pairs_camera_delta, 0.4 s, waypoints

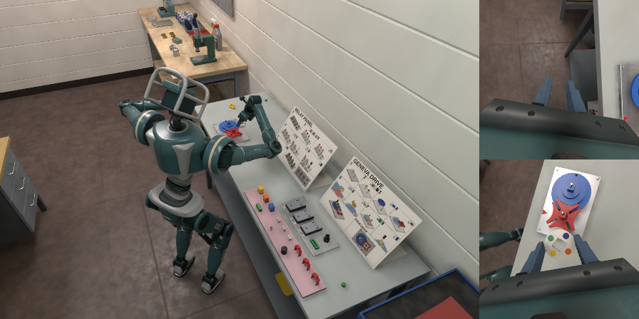R 13 -223 1928, -34 48 81, 63 -52 57, 57. L -355 -232 2033, -4 40 92, 99 -7 8, 28. Base. Camera 1270, -1 -75 -66

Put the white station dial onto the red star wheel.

R: position x=-45 y=-26 z=+50 rotation rx=+0.0 ry=-11.1 rz=-10.0 grip=-10 | L: position x=+0 y=+0 z=+0 | base forward=+0 left=+0 turn_left=+0.0
